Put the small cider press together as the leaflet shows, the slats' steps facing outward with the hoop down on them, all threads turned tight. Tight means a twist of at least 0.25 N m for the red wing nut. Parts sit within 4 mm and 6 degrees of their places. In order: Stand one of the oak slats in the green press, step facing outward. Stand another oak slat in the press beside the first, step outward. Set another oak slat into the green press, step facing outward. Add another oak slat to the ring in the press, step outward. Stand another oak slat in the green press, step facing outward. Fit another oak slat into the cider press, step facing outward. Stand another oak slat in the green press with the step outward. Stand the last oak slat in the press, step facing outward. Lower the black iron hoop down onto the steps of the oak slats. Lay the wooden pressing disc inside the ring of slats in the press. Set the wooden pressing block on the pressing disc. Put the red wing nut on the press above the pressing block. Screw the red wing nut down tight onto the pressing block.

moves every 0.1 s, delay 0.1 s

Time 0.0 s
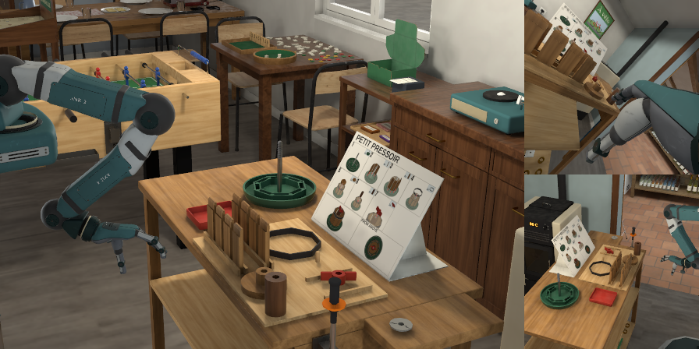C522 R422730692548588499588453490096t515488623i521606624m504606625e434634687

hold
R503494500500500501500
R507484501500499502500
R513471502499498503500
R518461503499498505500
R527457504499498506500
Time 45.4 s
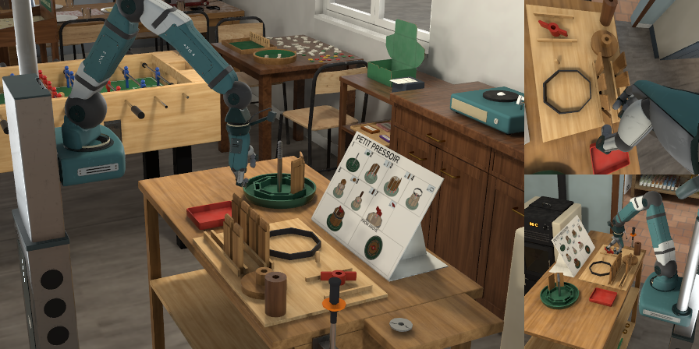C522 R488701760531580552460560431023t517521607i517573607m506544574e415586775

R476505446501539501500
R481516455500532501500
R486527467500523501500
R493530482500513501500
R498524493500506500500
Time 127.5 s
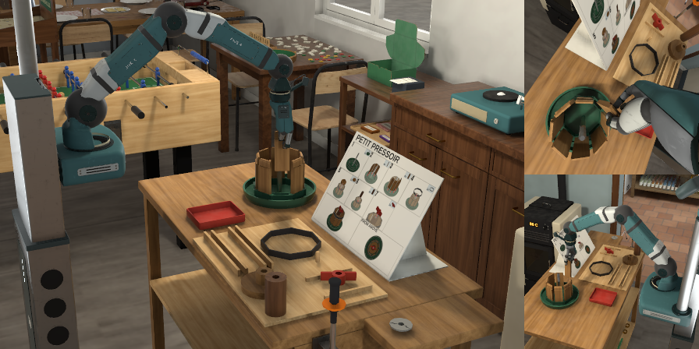C522 R513703837490580559513560421000t516552617i516576608m505540563e434602805

R500537498
R500526499
R500514499500500500500
hold
hold
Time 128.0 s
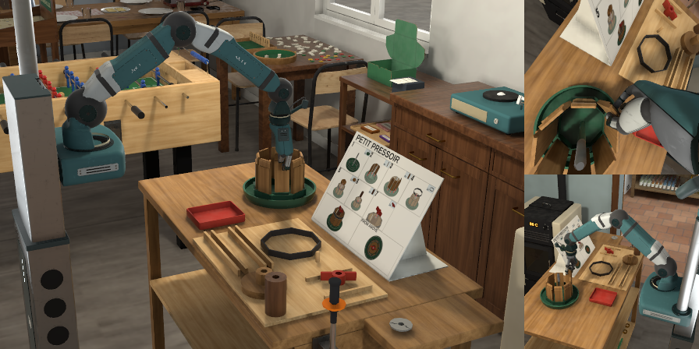C522 R513718836490580559513560421000t516552617i516576608m505540563e440609806

hold
R499500501
R499501503
R499503504
R499504503500499500500
R499505502
R499505502
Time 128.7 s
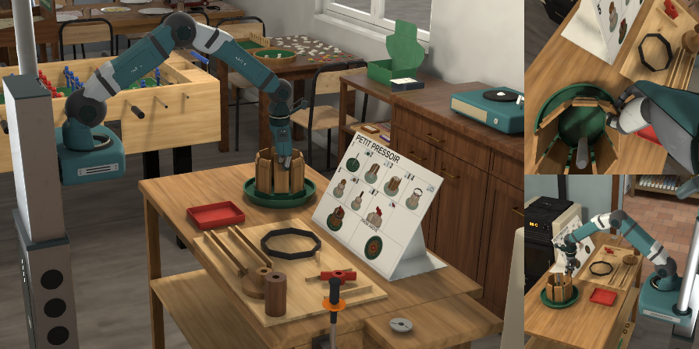C522 R513719838490580559513560421000t516552617i516576608m505540563e440610807

R499506501
R500506501
R500506500
R500505500
R500505499
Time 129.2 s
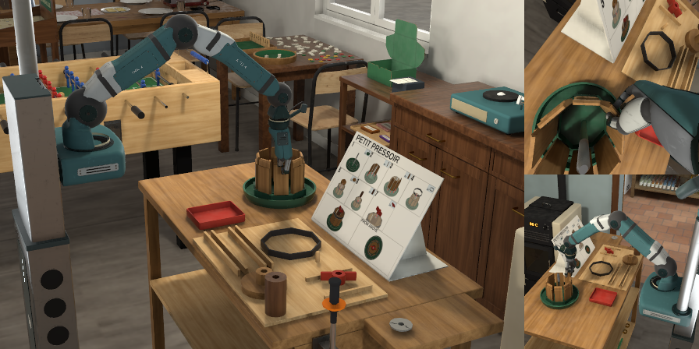C522 R513722838490580559514560421000t516552617i516576608m505540563e441612808

R500505500
R500506500
R500506500
R500505500
R500504500
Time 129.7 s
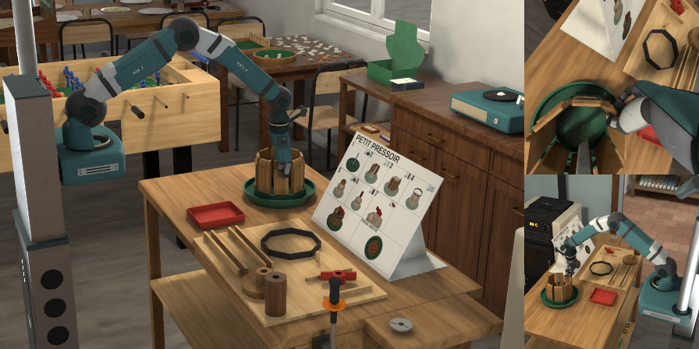C522 R513725838490580559514560421000t516552617i516576608m505540563e442613808

hold
hold
R500501498t499487503i500498499m501504511
R500500497t499460507i501494498m501504509
R500500497500501500500t499467506i501492497m501504505
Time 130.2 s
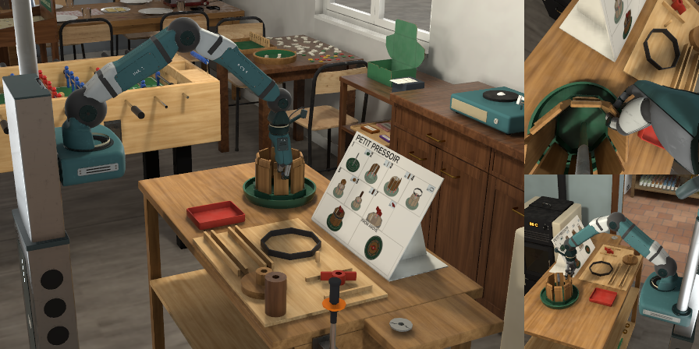C522 R513726838490580559514560421000t516547618i516574607m506541567e443614808

R501499498t500480502i501492498m500501498
R500496498t501498497i501494499m500500497
R500492499t500490494i499504502m500500505
R500484499t501496486
R500475500t501500486i499506502
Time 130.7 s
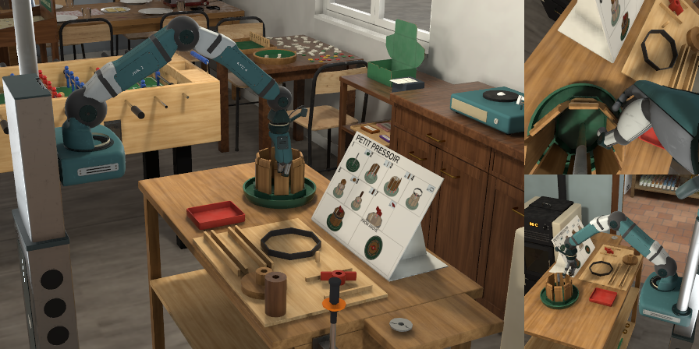C522 R513723837490580559513560421023t516517619i517568606m506543571e442613807

R500465500t501505489
R500461500t499497503i500498500m500500499
R500466500t500501499i500501500m500500499
R500476500t500502498i500501500
R500487500m500500501
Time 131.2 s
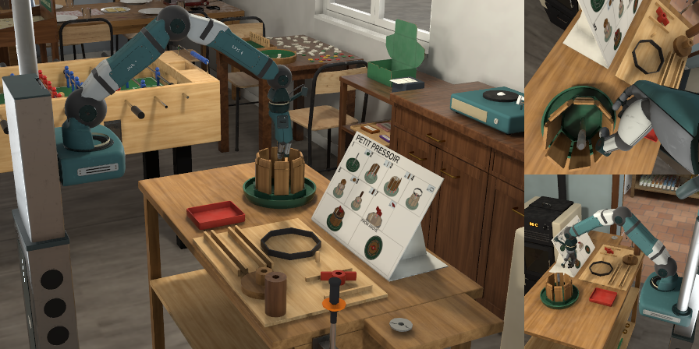C522 R513706837491580559513560421025t517518610i517572607m506544574e436605805

hold
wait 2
Rt500499501i500501502
Rt501495509i500507511m499501511
Rt501485516i501520517m498510531
Rt498474516i503527514m498539547
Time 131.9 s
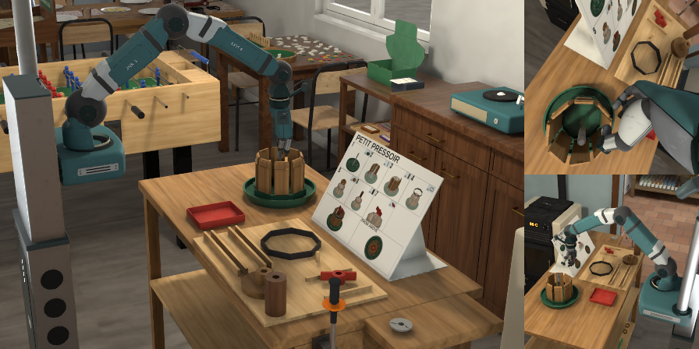C522 R513704837490580559513560421024t517520608i516575611m506543577e435604805

Rt497473509i504521506m499559539
Rt500480502i504510501m500553520
Rt499491499i502503500
Rt500497499i501503499m500511499
hold
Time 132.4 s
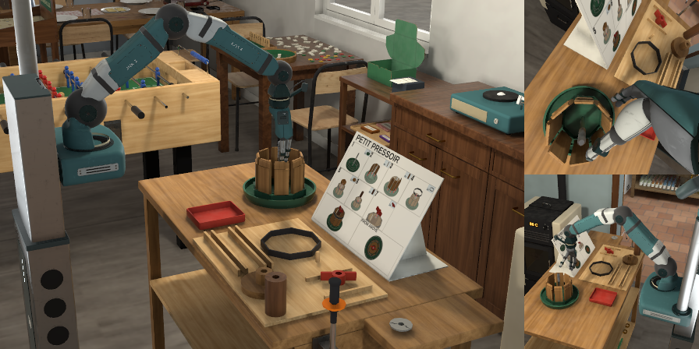C522 R513704837490580559513560421096t516489623i521603625m504603626e435604805

R502500494500499499500t499511501i500489500m500488500
R505500482501496497500t500516501
R508500468501492494500t500515501i500491500m500488500
R511499455501488491500t500512500i501491499m500488500
R513499446500486489500t500513500i500488500m500488500
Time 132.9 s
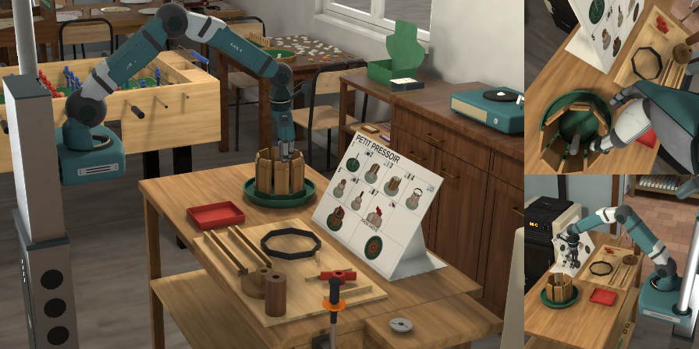C522 R515704828490580559523560423074t516504624i521592625m504593625e435601799

R514500441498485488500t500513500i500489500m500488500
R514500438496484488500t500512500i500488500m500488500
R515500437495484488500t500510500i500488500m500488500
R515500437493484487500t500509500i500488500m500488500
R515500438491484488500t500509500i500489500m500489500
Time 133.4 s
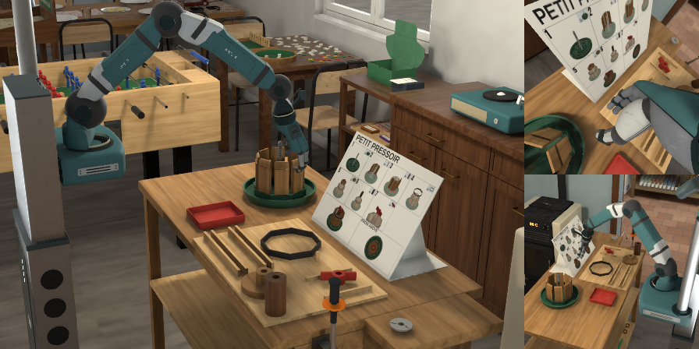C522 R523705796492585552555547431038t515520625i521574625m504574625e434599786

R514500438489484488500t500504500i500495500m500495500
R515500438488484489500t500503500i500496500m500496500
R514504438486484490500t500502499
R514511440485484491500t501510497i500493498m500496498
R513524446485486492500t500503499i500497499m500499499
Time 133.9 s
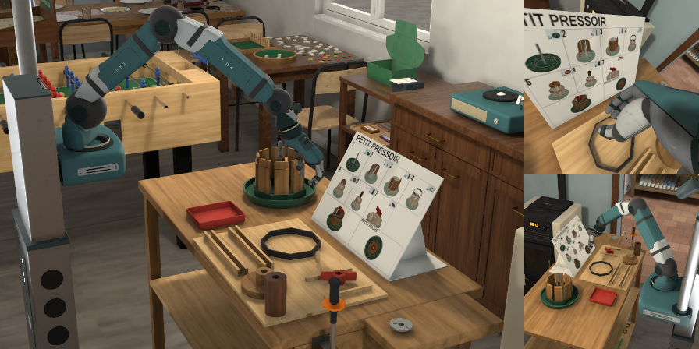C522 R530705767496594533579523443024t515527624i521565626m504565625e435601776

R510539457488489493500t500508498i500494498m500497499
R507549470491493495500t499497501i500502501m500501501
R503552484495496498500t500503500i500498500m500499500
R500546494t500495502i500505502m500502501
R499535499i500503501
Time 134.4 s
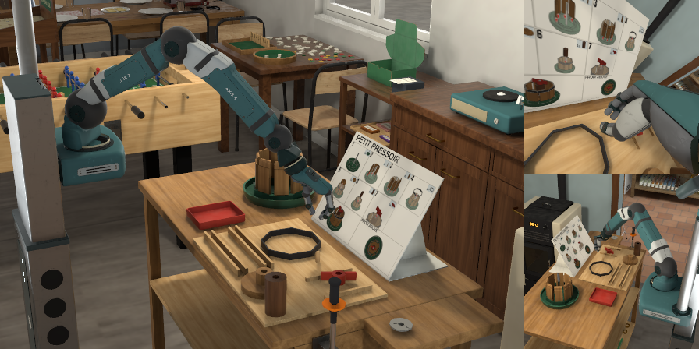C522 R535725747501599514589506455015t515532623i521561625m504563625e443614767

R499521500
R500509500
hold
R500500500
hold
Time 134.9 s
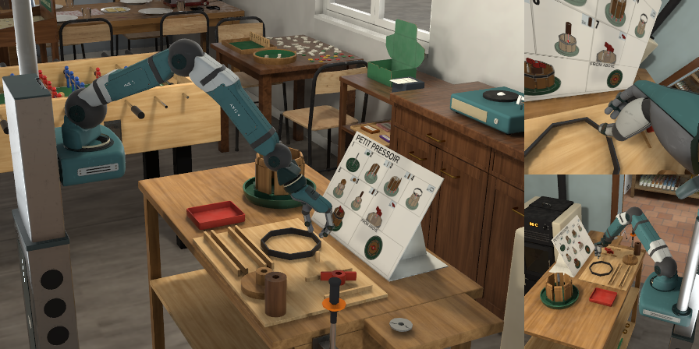C522 R535735746501599514589505456021t515529624i521564626m504564625e447620766

R500504500
R500511500
R500518501
R500523501
R500524500
R500519500
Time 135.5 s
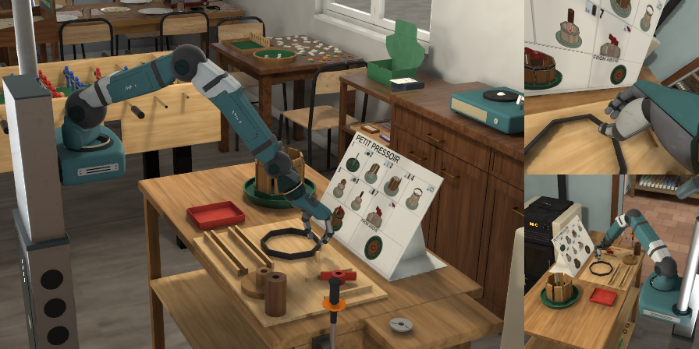C522 R535742747501599514589506456021t515529624i521564626m504564625e449624765

R500511500
R499505500
hold
hold
hold
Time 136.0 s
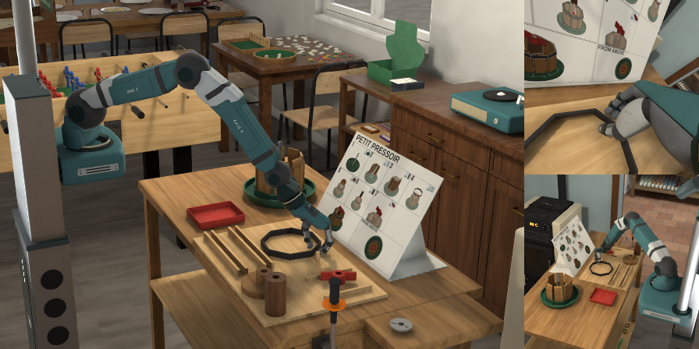C522 R535748747501599514589505455021t515529624i521564626m504564625e451629765

Rt500506500i500494500m500495500
hold
Ri500494500m500495500
Rt500505500i500493500m500495500
Rt500505500i500494500m500495500
Ri500493500m500495500
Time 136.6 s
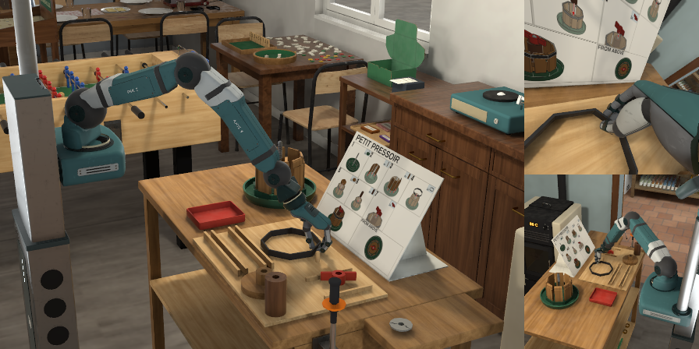C522 R534748747501599514589505455007t516536625i521557626m504558626e451628765

Rt500505500i500497499m500495500
Ri500498499m500495500
Rt501513495i499488495m500496497
Rt503526488i498481491m500493495
Rt505536480i498476487m500490493
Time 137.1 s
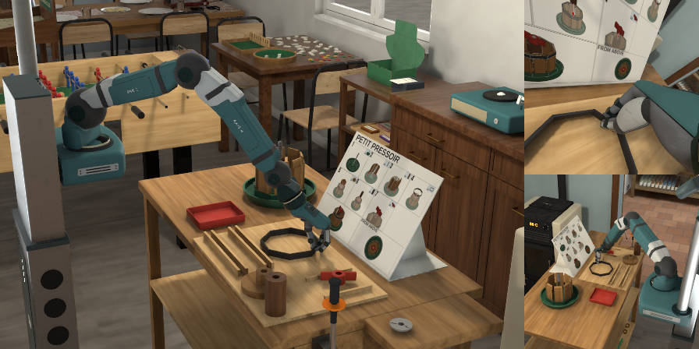C522 R535748746501599514589505455000t515538625i521552626m504553625e451628765

hold
Rt504536481i496475487m501490495
hold
hold
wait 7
R500492501
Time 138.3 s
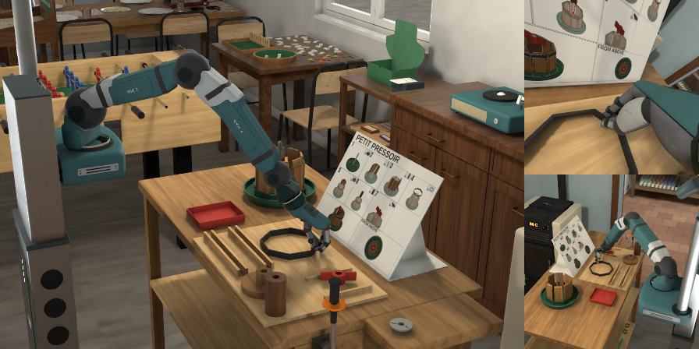C522 R534748746501599514589505455000t516539624i522552626m504553624e451628765

R500484501
R501474500
R500467500
R500457500500500500500
R500449501
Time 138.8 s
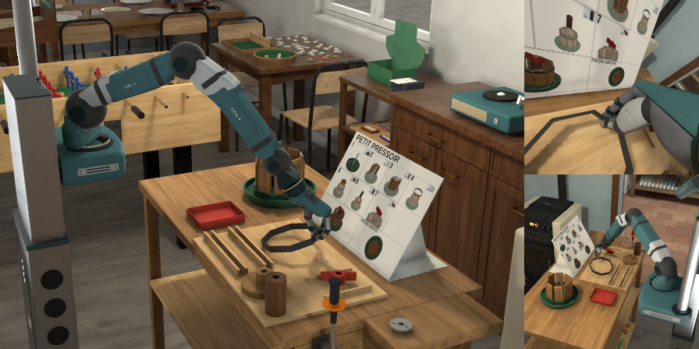C522 R535736746502599514589505455000t515538625i522551626m504553625e448622766

R500444501
R500443502
R500445506500499501500
R500447514501498502500
R500454526501497503500
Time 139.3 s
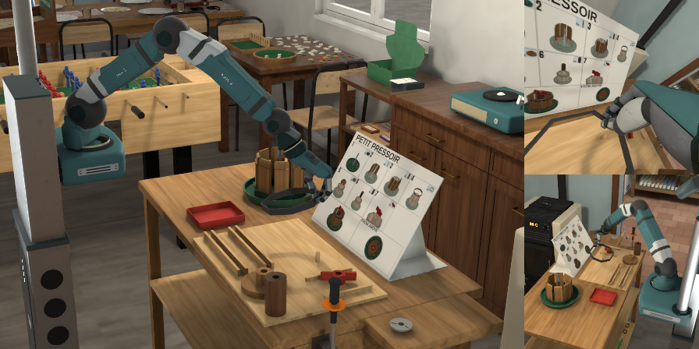C522 R535708748502599514590504456000t515538625i522551626m504553625e437606769

R500462537502495504500
R499475547502493504500
R499486552502493504500
R499495555502492504500
R500498556502492505500
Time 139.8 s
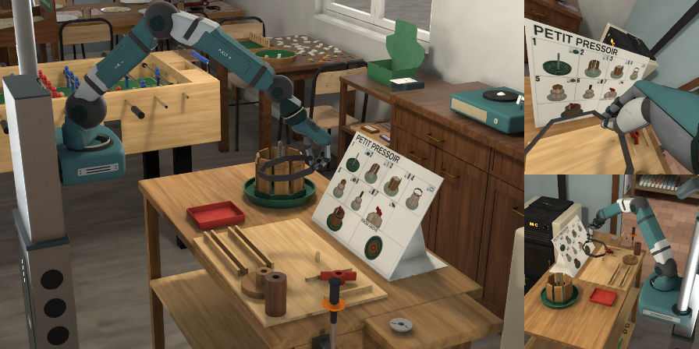C522 R534694769495599516594510466000t515538625i522551626m504553625e431598777

R499499557502492505500t506537480m500490495
R499499557502492505500
R499499558501492504500
R499499558501492504500
R499499558501492505500
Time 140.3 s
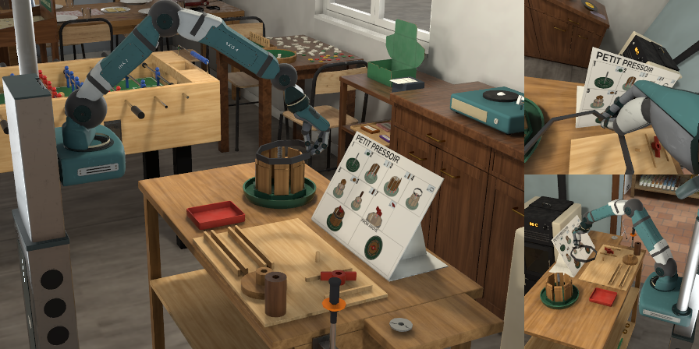C522 R533694798486598517597518481000t515538625i522551626m503553625e433598788

R499498557501492505500
R499499557501493504500
R499499557501493504500
R499500558500492505500
R498502557500492505500
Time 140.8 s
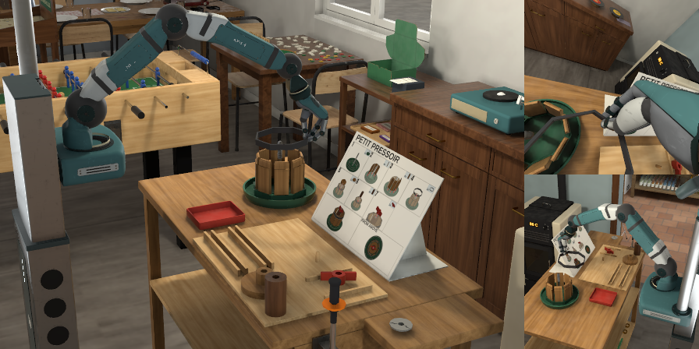C522 R533694827476596515597525494000t515538625i522551626m503553625e436603799

R498508555500493504500
R498515551500494504500
R499522540500496503500
R499527528500497502500
R499525515
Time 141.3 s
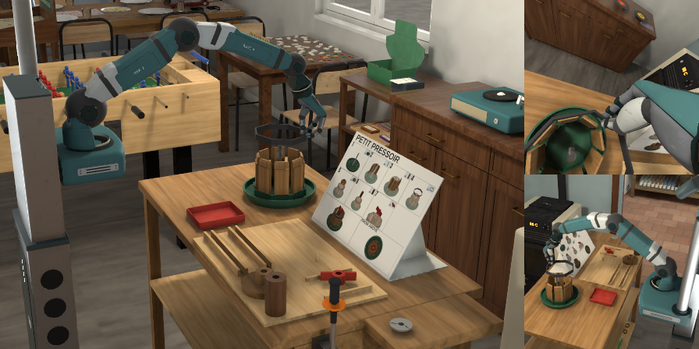C522 R532701851469594511595531505000t515538625i522551626m503553625e442614811

R499520507
R499510502
hold
R499499500500500501500
hold
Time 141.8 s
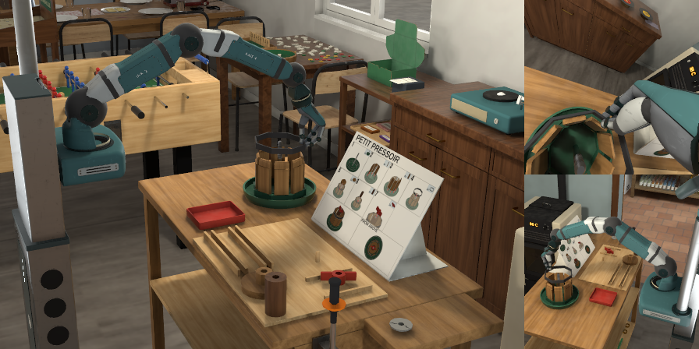C522 R532708854469594511595531506000t515538625i522551626m503553625e444619813

hold
hold
R499501500
R500503500500500500500
R500505500
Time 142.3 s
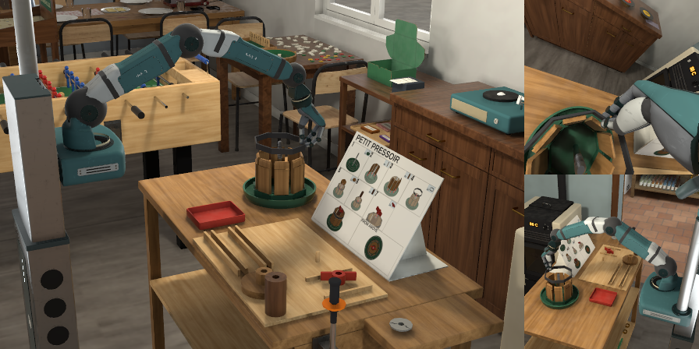C522 R532709854468594511595531506000t515538625i522551626m503553625e444619813

R500505500501501499500
R499505500
R499505500
R499505500500500500500
R500505500500500499500
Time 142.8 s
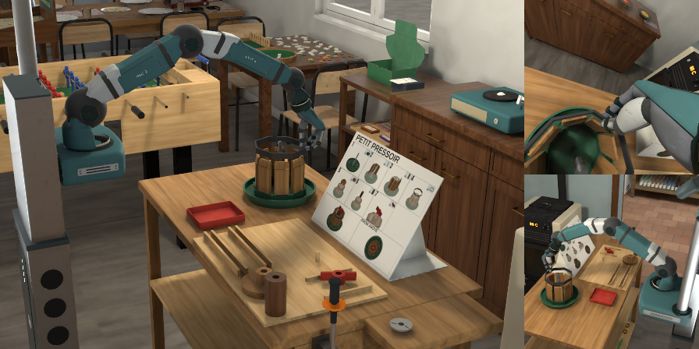C522 R532713854470595512595529505000t515538625i522551626m503553625e444619813

R500505500501500499500
R499505500
R499505501
R500505501
R500505500
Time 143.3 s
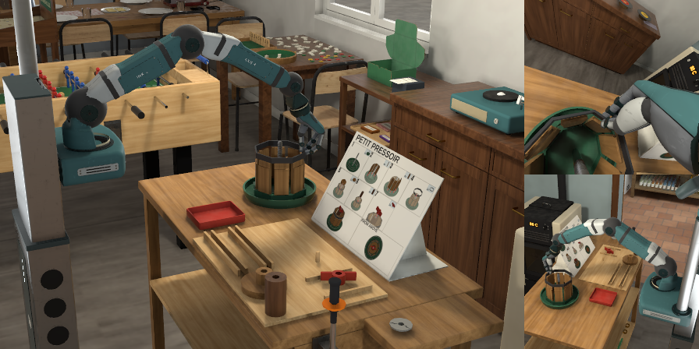C522 R532715854472595513596528505000t515538625i522551626m503553625e445620813

R500504500
R499504500
R499503501
R500499500
R500499500t505538479i497475487m502490496
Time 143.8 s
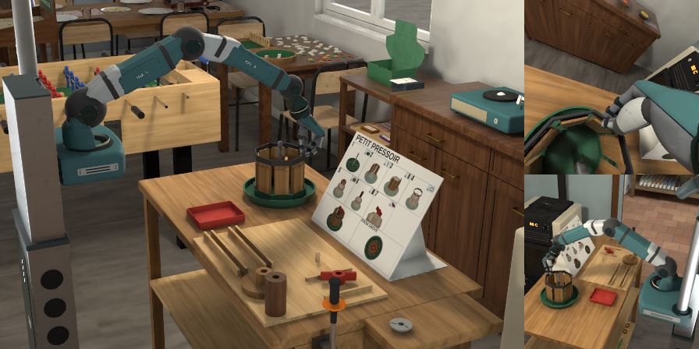C522 R532717854472595513596528505000t515538625i522551626m503553625e445621814

hold
hold
hold
hold
R500500501500500500500t504534483i498477489m501492496
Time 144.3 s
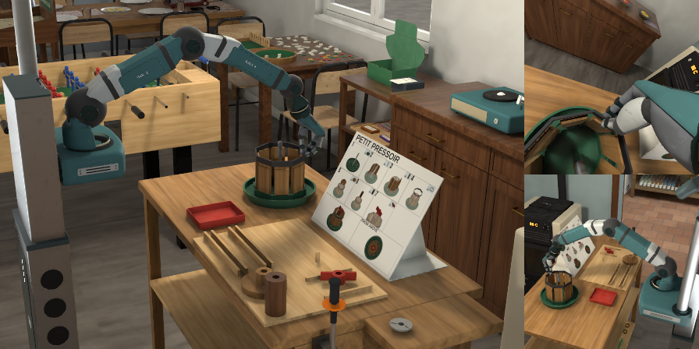C522 R532717854472595513596528505000t515538625i521551626m503553625e445621814

R499500501t502517494i499489496m501496498
Rt500499500i500501500m500501500
Rt500498500i500503500m500503500
Rt500497499i500508501m499505500
Rt500490499i500517499m500513500
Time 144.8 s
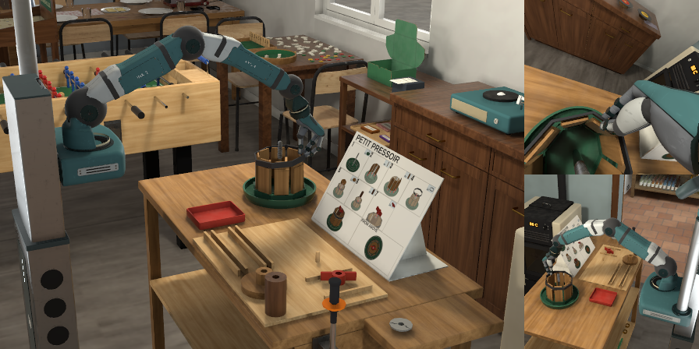C522 R532717854472595513596528505004t515534625i521551626m504554625e445621814

Rt501480499i500528498m500516500
Rt501482499i500520499m501515500
Rt500492499i500511499m501510500
hold
Rt500502500
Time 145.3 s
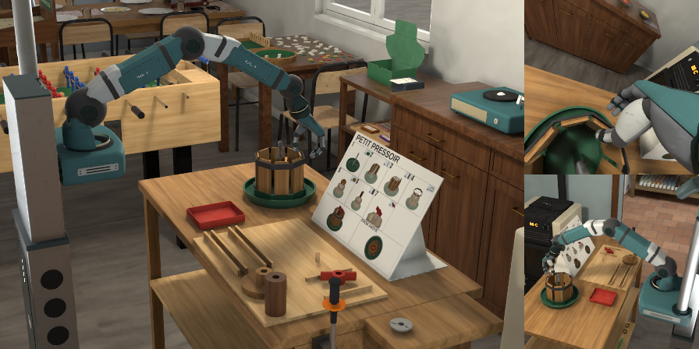C522 R532717854472595513596528505042t515517624i521575625m504573625e445621814

hold
Rt500501501
R500498500
R500497500
R500494500
R500490499
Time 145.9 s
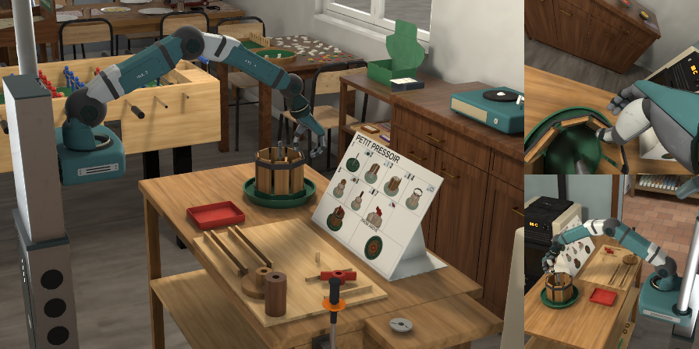C522 R532716854472595513596528505040t515519625i521575625m504574625e445620814

R500486499
R500483500
R500487500
R500494500
hold
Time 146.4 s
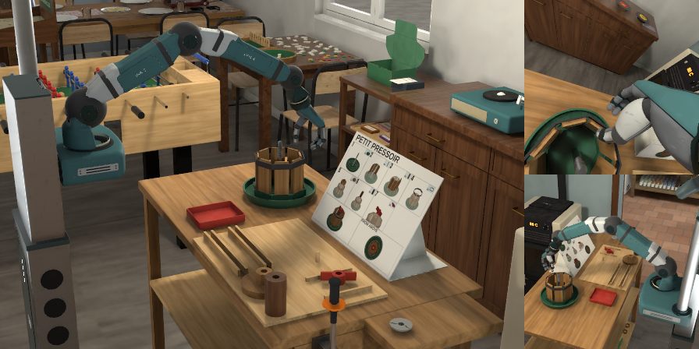C522 R532709854472595513596528505040t515519625i521575625m504574625e443617813

hold
R497500488500501499500t500492500i500508500m500508500
R494500474500502498500
R490499458500503498500
R488499448499504498500
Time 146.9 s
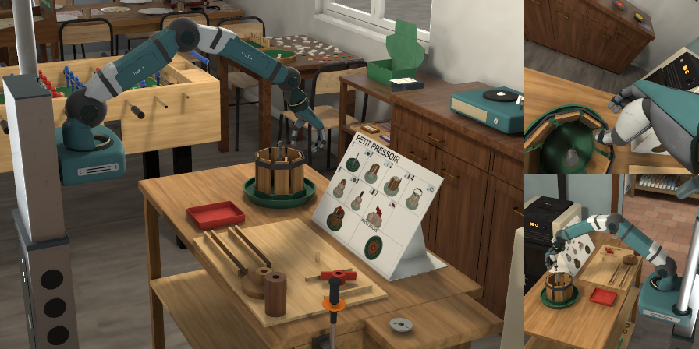C522 R531710847474596513597526503053t515513625i521581625m504581625e442614811

R487500440499505497500
R487500436499506497500
R486499434499507497500
R486499435498507497500
R486500434498507497500
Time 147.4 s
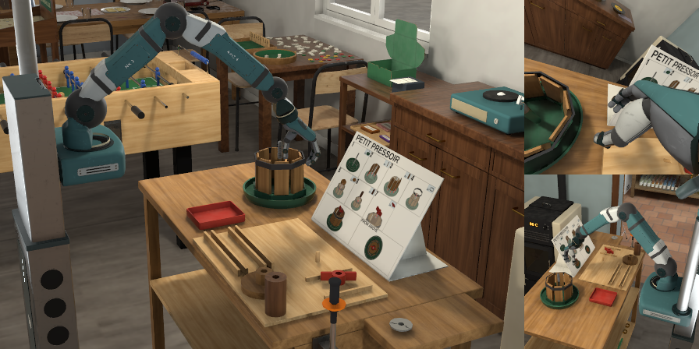C522 R524709816481597514598520492056t515511625i521583625m504582625e435602797

R486500433498508498500
R486500433498508498500
R486500434497508497500
R486500434497508497500
R486500433497509498500
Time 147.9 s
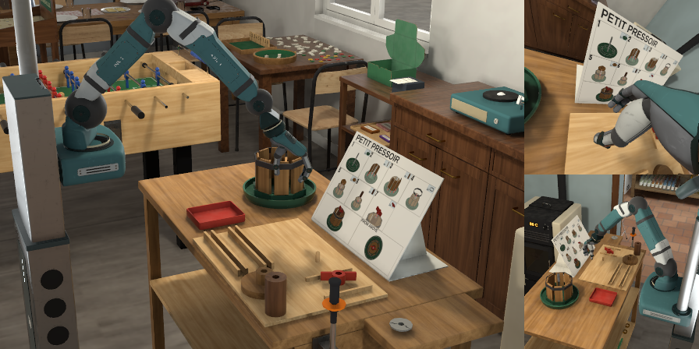C522 R516709779489599512596514476056t515511625i521583625m504582625e428594782

R486500432497509498500
R486500433497509498500
R485500433496509498500
R485500433496509498500
R486500433496509498500
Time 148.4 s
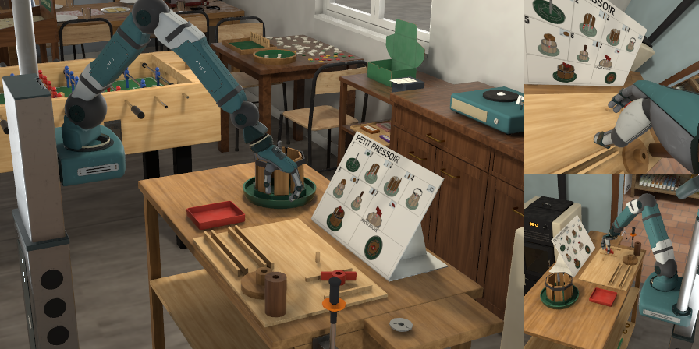C522 R509709748494599509592509461056t515511625i521583625m504582625e425593772

R485500433496509498500
R485501433496509498500
R485502434496508499500
R486510436496507499500
R486520440496507499500
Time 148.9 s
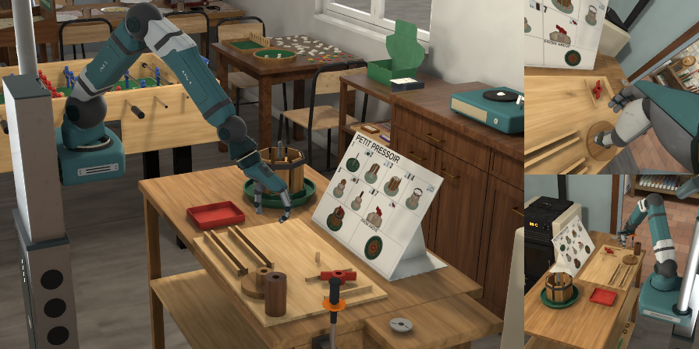C522 R502710715498600503585503447056t515511625i521583625m504582625e422595759

R489532453497505499500
R492539469497503499500
R496536483
R498527493499501500500
R499515498
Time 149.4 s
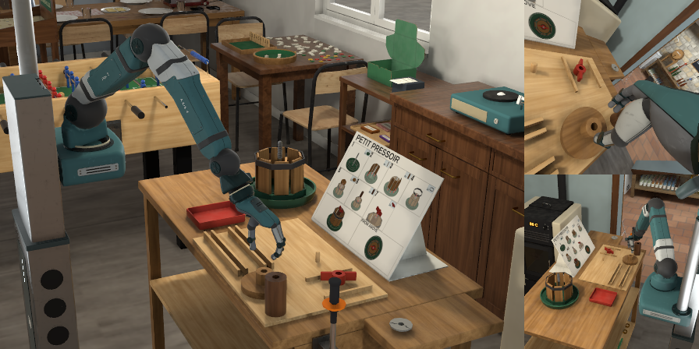C522 R498726697499600499581500441056t515511625i521583625m504582625e427606747

hold
hold
R500500500
R500501500
R500507500
R500514500
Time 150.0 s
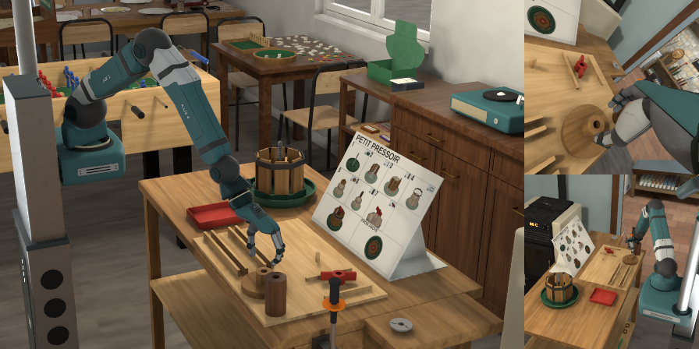C522 R498729697499600499581500441056t515511625i521583625m504582625e428609745

R501519500
R501521501
R500519501
R499514501
R500507500
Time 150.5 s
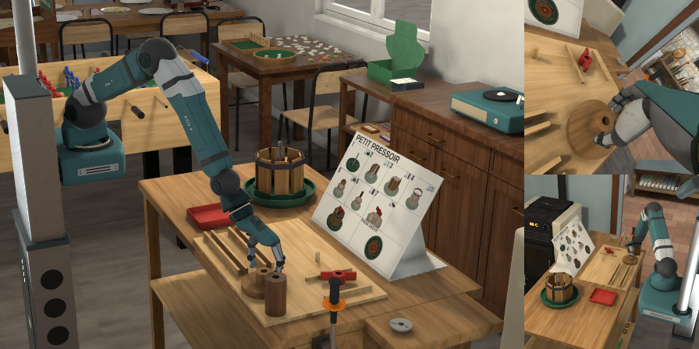C522 R498738697499600499581501441056t515511625i521583625m504582625e432615743

hold
R500500500
hold
Rt500507500i500495500m500495500
hold
Ri500495500m500495500
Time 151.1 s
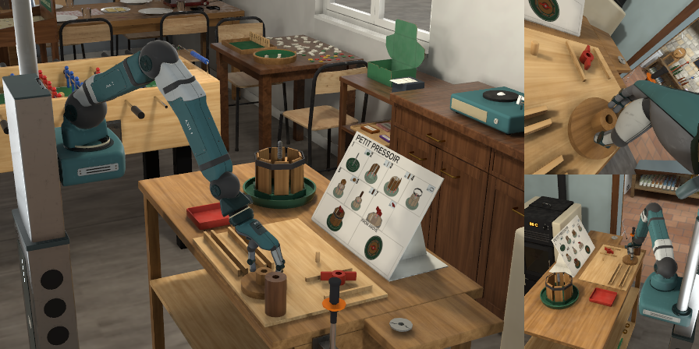C522 R498740697499600499581500441051t515514625i521580625m504580625e432616743

Rt500505500i500495500m500495500
Rt500504500i500495500m500495500
Rt500504500m500495500
Rt500504500i500496500m500495500
Rt500501499i500496500m500495500
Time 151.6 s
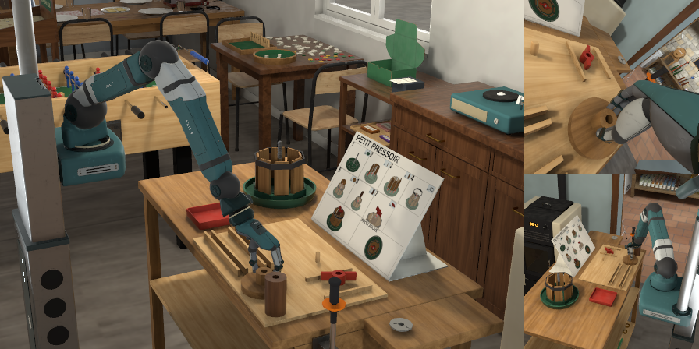C522 R498740697499600499581500441037t515521625i521573625m504572625e432616743

Ri501500500m499500500
R500500500500500500500t500507498i500497499m500499499
Rt501514498i500494499m500498499
Rt501517497i499491499m500495499
Rm500495499
Rt501515497i500490498m500494499
Rm501494498
hold
Rt501513497i499492498m500495498
R500498500t501511498i499494499m500496499
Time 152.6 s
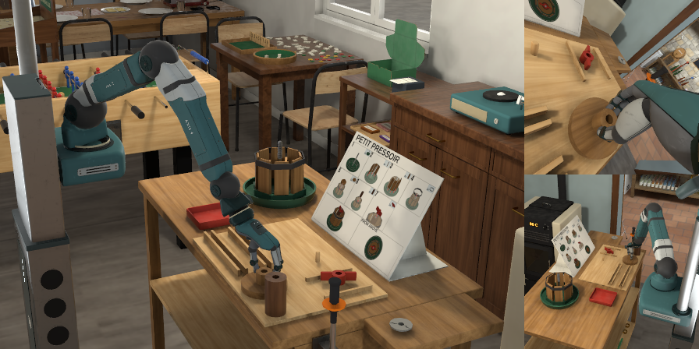C522 R498740697499600499581500441033t515523624i522572625m504571625e432616743

R500490500
R500479500
R499466500
R499455500
R500446500t500513497i499492498m500495498
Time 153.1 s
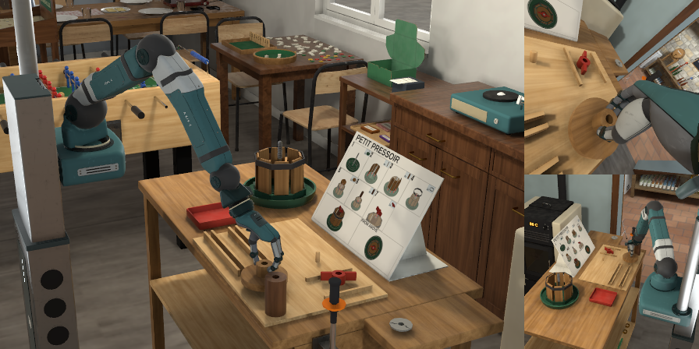C522 R498732697499600499581500441034t516523624i521572625m504571625e429611745

R501441501t500515497i499491498m501494498
R501439507500499500500i499490498
R501441515500497500500
R502451530500495500500
R504463544500493501500
